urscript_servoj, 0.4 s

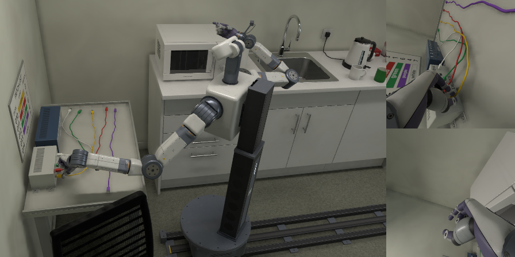R joints 106 130 -67 136 -68 18 -73, 341 -407 573, 62 69 37, 77 -63 -12, 14, tips 15 26 125, 16 67 125, 6 44 75, -10 40 66, -21 39 59. L joints 27 41 26 62 56 -75 -96, 580 634 55, 38 35 -85, -68 74 0, 0, tips 16 -36 125, 17 -52 126, 7 -43 71, -10 -40 63, -21 -39 57. Torso joints 656. Base. Camera -519 1539 1303, 36 -74 -57, -87 -49 8
servoj([1.8454, 2.2640, -1.1719, 2.3754, -1.1905, 0.3162, -1.2740]) # right
rq_move(217) # right
set_thumb([0.015, 0.026, 0.125]) # right
set_index([0.016, 0.067, 0.125]) # right
set_middle([0.006, 0.044, 0.075]) # right
set_ring([-0.010, 0.040, 0.066]) # right
set_little([-0.021, 0.039, 0.059]) # right
servoj([0.4761, 0.7092, 0.4467, 1.0863, 0.9703, -1.3101, -1.6755]) # left
rq_move(255) # left
set_thumb([0.016, -0.036, 0.125]) # left
set_index([0.017, -0.052, 0.126]) # left
set_middle([0.007, -0.043, 0.071]) # left
set_ring([-0.010, -0.040, 0.063]) # left
set_little([-0.021, -0.039, 0.057]) # left
set_torso([0.656])
set_base([0.000, 0.000, 0.0000])

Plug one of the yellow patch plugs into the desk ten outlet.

servoj([1.8254, 2.2605, -1.1625, 2.3781, -1.2056, 0.3035, -1.2561]) # right
set_index([0.015, 0.067, 0.125]) # right
set_little([-0.020, 0.039, 0.059]) # right
servoj([0.5470, 0.7255, 0.4150, 0.9846, 0.9677, -1.2917, -1.7197]) # left
set_thumb([0.017, -0.059, 0.115]) # left
set_index([0.022, -0.028, 0.114]) # left
set_middle([0.007, -0.043, 0.066]) # left
set_ring([-0.010, -0.040, 0.059]) # left
set_little([-0.021, -0.039, 0.053]) # left
set_base([0.000, 0.000, -0.0001])
